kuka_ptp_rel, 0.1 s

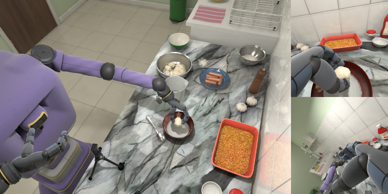R joints 62 32 -18 119 89 -65 89, 450 -87 468, -29 95 -7, 95 28 -13, 83, tips 17 -11 104, 26 92 107, 7 92 107. L joints 64 29 -35 51 55 -51 30, 734 316 110, 16 -49 -86, -95 -30 -1, 31, tips 17 -15 106, 26 -62 107, 7 -62 107. Torso joints 321. Camera 882 -226 1004, -32 54 -78, 91 41 -8

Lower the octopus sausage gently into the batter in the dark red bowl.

L: PTP_REL {A1 -0.30, A2 -0.11, A3 0.07, A4 -0.32, A5 0.08, A6 0.44, A7 -0.35}
L: GRIP(16.1)
